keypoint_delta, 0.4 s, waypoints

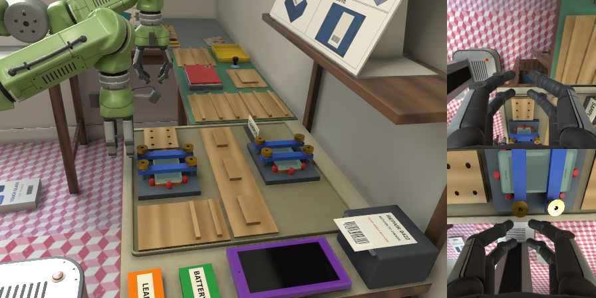R -204 443 716, 0 100 0, 20 0 -98, 23, tips 18 -20 147, 18 19 146, -18 15 145, -18 -16 146. L -181 391 1027, 0 100 0, 99 0 17, 21, tips 19 19 147, 18 -18 146, -18 -18 146, -18 18 146. Base. Camera 512, 3 52 85, 100 -5 0

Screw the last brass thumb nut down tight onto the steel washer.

R507500500498501504500501495t500500500i500500500m500504501r500498501 L500500500t500500500i500500500m500500500r500500500 B500500500
